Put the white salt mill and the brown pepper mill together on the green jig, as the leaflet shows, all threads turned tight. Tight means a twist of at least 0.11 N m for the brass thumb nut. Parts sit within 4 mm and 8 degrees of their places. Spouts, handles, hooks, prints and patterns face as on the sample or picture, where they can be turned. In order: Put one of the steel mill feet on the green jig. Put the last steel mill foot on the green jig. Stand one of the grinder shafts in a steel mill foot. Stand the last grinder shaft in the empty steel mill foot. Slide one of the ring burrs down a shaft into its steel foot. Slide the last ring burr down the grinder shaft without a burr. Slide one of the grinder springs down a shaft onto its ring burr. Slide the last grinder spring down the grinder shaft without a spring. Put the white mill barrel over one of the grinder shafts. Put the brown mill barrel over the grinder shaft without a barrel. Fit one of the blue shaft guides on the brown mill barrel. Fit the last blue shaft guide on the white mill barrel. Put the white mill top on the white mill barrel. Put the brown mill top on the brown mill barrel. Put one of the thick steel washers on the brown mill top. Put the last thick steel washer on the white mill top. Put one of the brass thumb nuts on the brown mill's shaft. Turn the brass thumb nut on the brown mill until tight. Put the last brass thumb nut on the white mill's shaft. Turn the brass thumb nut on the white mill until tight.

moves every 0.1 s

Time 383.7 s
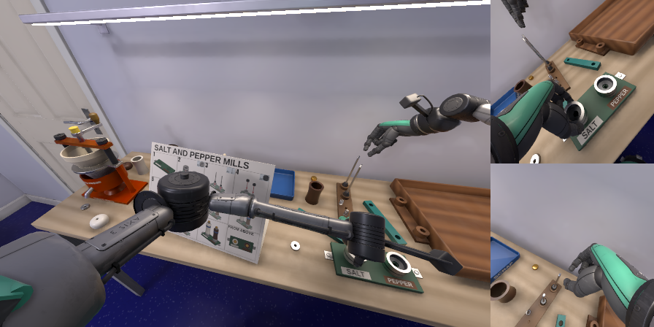C537 R603573365466594504513500599009t515530624i515563625m507543574r490540566l478539560e613527254 L574610297514599491446500416031t514487625i514427626m506455563r490457556l478458551e469560300

hold
L499499500499500500500
L500502500
L500504500
L500505500
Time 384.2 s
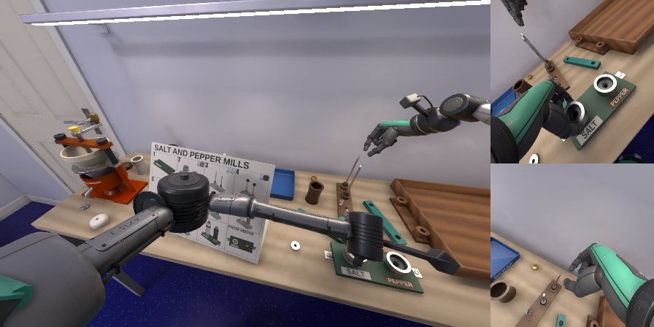C537 R603573365466594504513500599009t515530624i515563625m507543574r490540566l478539560e613527254 L574611297514598490446499416031t514487625i514427626m506455563r490457556l478458551e469561300

L499505500
L500505500
L500505500
L500505500t502487499i502511498
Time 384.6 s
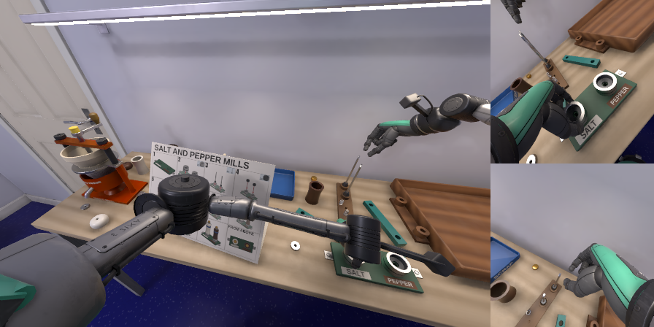C537 R603573365466594504513500599009t515530624i515563625m507543574r490540566l478539560e613528254 L574613297515598490446500416031t514488625i514428625m506455563r490457556l478458551e469562300

L500499500
hold
hold
hold
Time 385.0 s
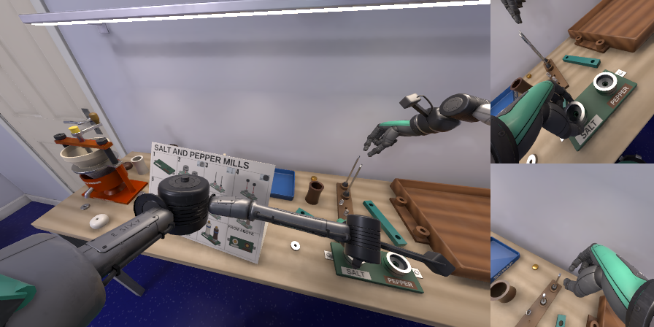C537 R603573365466594504513500599009t515530624i515563625m507543574r490540566l478539560e613528254 L574613297514598490446500416031t515488625i515428625m506455563r490457556l478458551e469562300

hold
hold
R493505502 L500500500t500491499i500507499
R487511504 Lt500498500i500502500
R487514504 Lt500501500i500499500
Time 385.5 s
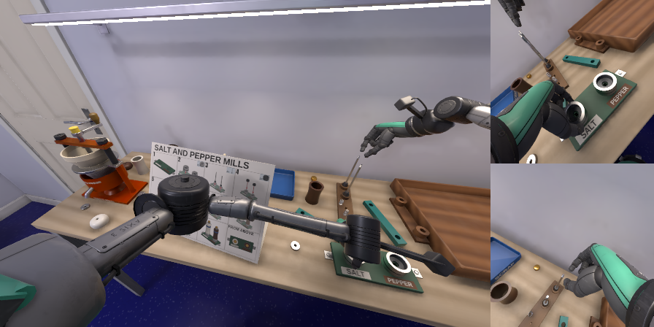C537 R601575365466594505513500599009t515530624i515563625m507543574r490540566l478539560e612528255 L574613297514598490446500416032t515488625i515427626m506455563r490457556l478458551e468562300

R492514502 Lt500501500i500499500
R496514501 Lt500502500i500498500
R499513500t499502500i500498500 L500497500t500502500i500497500
R500508499t499504500i500496500 L499485502t500506500i500491500m500501503r500501502l500501501
